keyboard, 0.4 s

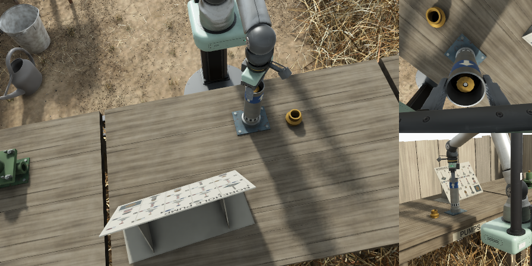R 106 907 608, 0 100 0, -54 0 -84, 58. Base. Camera 1124, -7 89 45, 100 8 0

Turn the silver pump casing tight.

> z14
